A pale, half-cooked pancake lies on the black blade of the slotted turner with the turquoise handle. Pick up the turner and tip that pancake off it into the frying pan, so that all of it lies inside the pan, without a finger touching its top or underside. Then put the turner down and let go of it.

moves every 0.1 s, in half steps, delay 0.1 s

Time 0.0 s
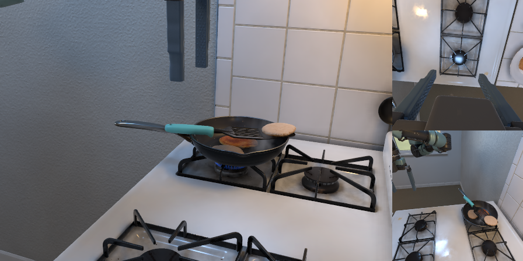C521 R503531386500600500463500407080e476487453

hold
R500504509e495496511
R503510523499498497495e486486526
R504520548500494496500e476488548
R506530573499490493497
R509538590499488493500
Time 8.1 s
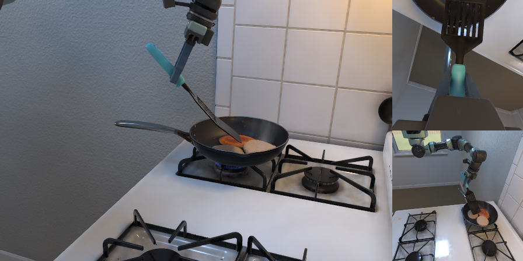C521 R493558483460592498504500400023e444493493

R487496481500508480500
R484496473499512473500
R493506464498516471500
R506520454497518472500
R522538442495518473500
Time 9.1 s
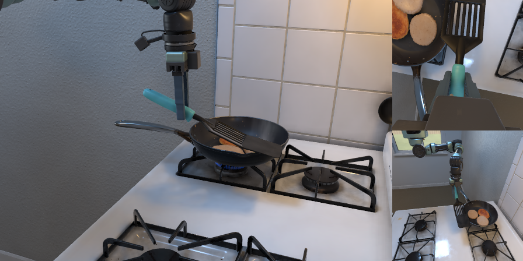C521 R500575457507600498474499403023e433500499

R532574444493514477500
R524582452494510480500
R519586458495506482500
R516588465494504484500
R514586475496504489500e502566486
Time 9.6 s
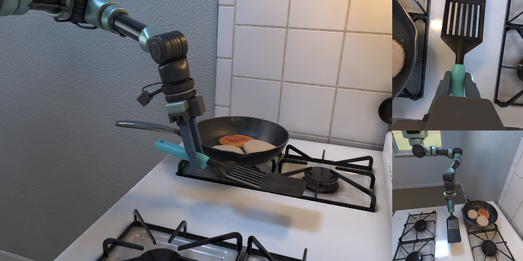C521 R508600442526596489464500407023e437518497

R513578486498502495500
R510562493
R505544498
R502526501
R500512500
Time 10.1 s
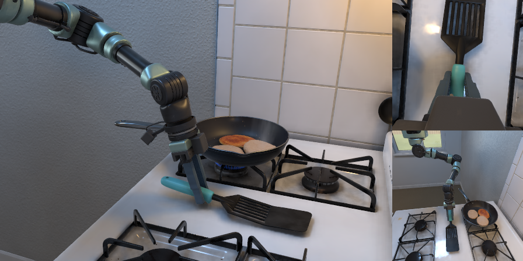C521 R510615439528595488463500407023e439528494

R499504502
R499502502
hold
hold
R500500500502500501521
hold
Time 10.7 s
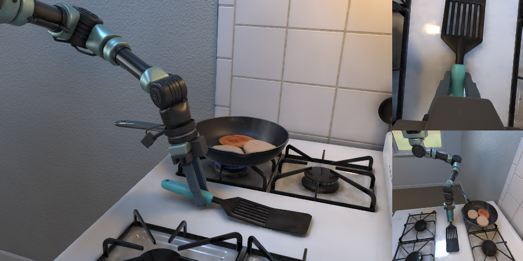C521 R511616439529595488463500407023e439529493

hold
hold
R500494500499500502500
R498480499501500503500
R497458501502500505500
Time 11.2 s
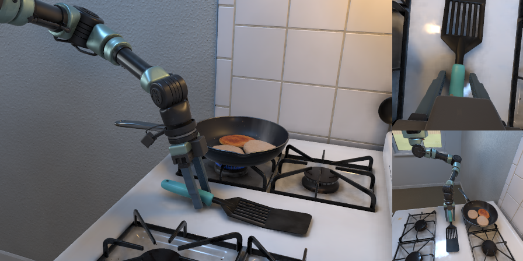C521 R510615440528595489463500407044e440527493

R497434501502500510500e514460504
R497418501505500513500e519452502
R497414501505500513500
R498428499504500511500
R498450499503500508500
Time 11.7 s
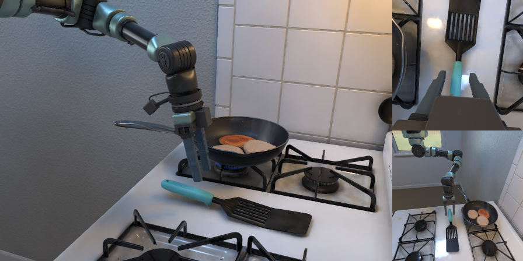C521 R510597440520598492463500407044e443517494

R497472501
hold
hold
hold
hold
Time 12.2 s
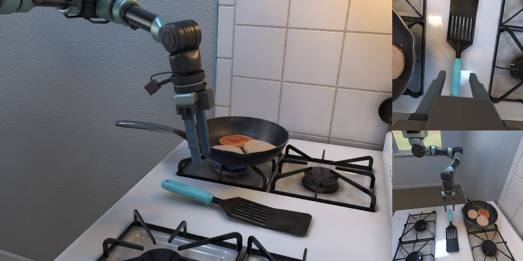C521 R509590440516598493463500407044e444512494

R500500500
hold
hold
hold
hold
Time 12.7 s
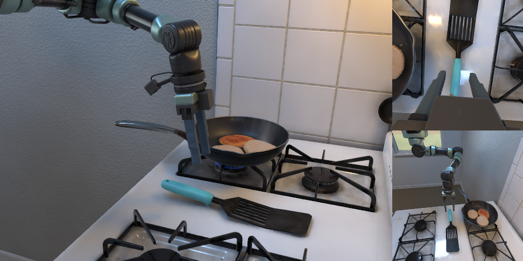C521 R509590440516598493463500407044e444512494

hold
hold
hold
hold
hold
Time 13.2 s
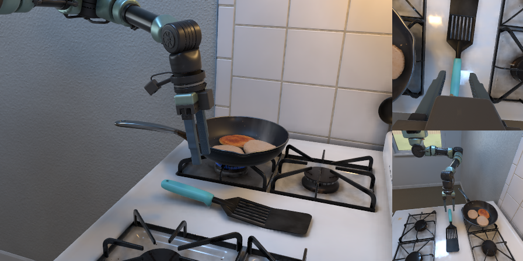C521 R509590440516598493463500407044e444512494

done
